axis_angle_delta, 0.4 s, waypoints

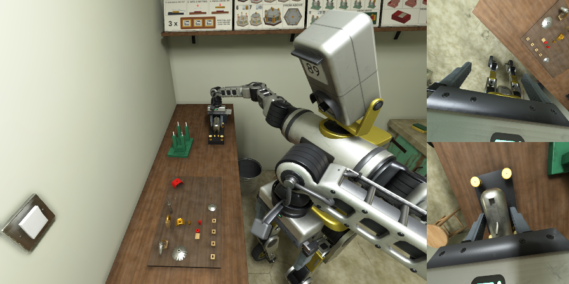R 66 -722 98, 9 15 -98, 85 -52 0, 53. L 379 140 378, 0 0 -100, 0 -100 0, 110. Base. Camera 596 275 809, -36 -71 -61, -88 47 -3

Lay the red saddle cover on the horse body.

right position: -0.1 0.0 2.4; rotation: -0.39 0.44 -0.81 0.7
left position: 0.0 0.0 0.0
base: 0.0 0.0 0.0
